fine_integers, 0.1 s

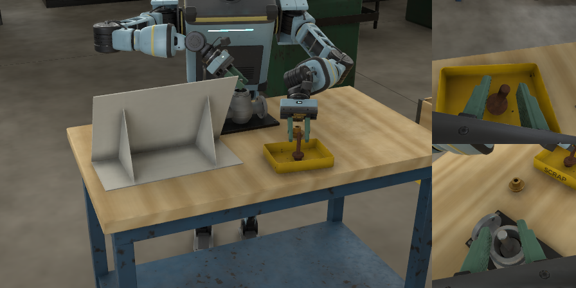R 481 13 150, 28 72 -63, 93 -37 -1, 36. L 779 153 79, 78 -11 -62, -14 -99 0, 36. Base. Camera 2358 -181 807, -90 5 -42, 6 100 -1
48112,1254,15029,-20405,-13807,-9620,3641,77868,15316,7916,27664,-1911,13448,3635,0,0,0

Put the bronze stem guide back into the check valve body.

47757,57,16836,-20386,-13958,-9561,3641,76492,15537,10015,27671,-1920,13454,3635,12,1,0
